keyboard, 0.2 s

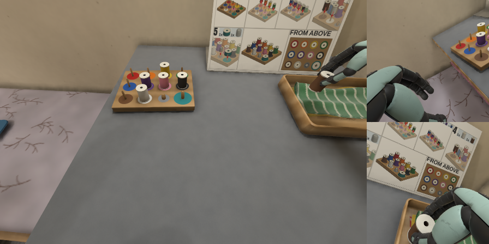R 337 202 285, -28 95 16, 44 -2 90, 23, tips 13 20 104, 17 56 105, 4 57 105. L -366 171 173, 32 95 0, 3 -1 -100, 36, tips 13 -15 104, 18 -64 105, 3 -64 105. Base. Head 0 28. Camera 313, 0 80 60, 100 0 0

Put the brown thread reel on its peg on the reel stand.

R> a40 r1 s11 q3 x15
